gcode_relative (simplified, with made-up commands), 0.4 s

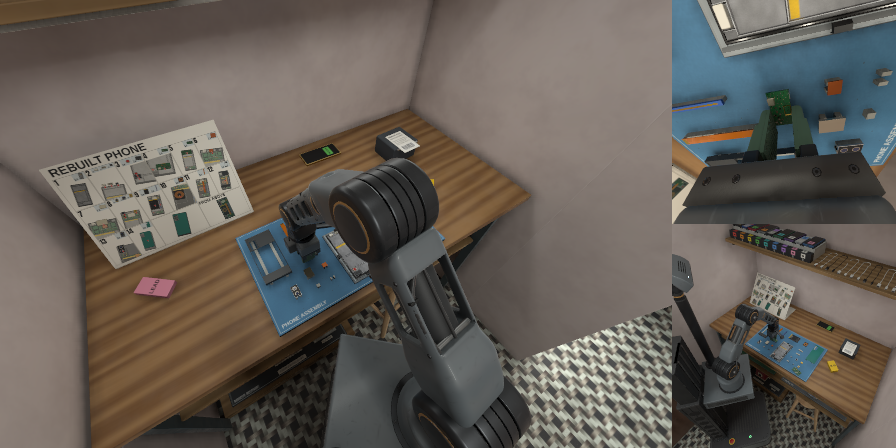R 392 332 33, 0 0 -100, -76 -65 -1, 21. Base. Head 10 53. Camera 13 179 696, 60 10 -80, 17 -99 0

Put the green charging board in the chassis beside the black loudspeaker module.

G91 G1 X0.2 Y-15.3 Z12.4 A0.0 B0.0 C-14.7 S17.3
